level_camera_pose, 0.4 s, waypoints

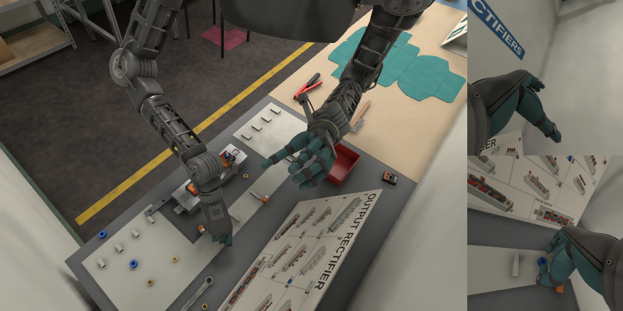R -12 792 293, -1 100 -1, 32 0 -95, 17, tips 17 24 107, 17 69 108, 6 44 74, -10 40 66. L 92 411 270, -82 15 -55, -27 75 61, 96, tips 15 12 123, 21 -106 124, 4 -106 125, -13 -107 122. Base. Camera 805, 2 81 58, 100 -3 0
R497698323499600499532500405017t500500500i500500500m500500500r500500500 L523603318418515445473575561096t500500500i500500500m500500500r500500500 B500500500

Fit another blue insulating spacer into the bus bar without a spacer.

R497702323499600499532500405017
